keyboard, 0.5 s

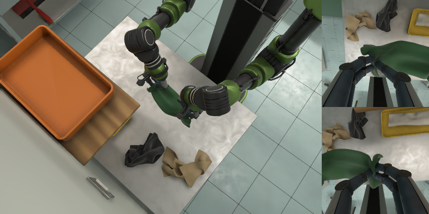R -25 1008 394, -4 100 -6, -75 0 66, 0, tips 0 -12 143, 12 7 144, -12 2 145. L 96 1009 288, -4 100 -5, -75 0 66, 0, tips 0 8 146, 12 -10 147, -12 -9 147. Base. Camera 2141, 0 96 28, 100 0 0

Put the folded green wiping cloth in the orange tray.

R> a5 r42 s4 k4 j4 L> a5 r42 s3 k4 j4 x1
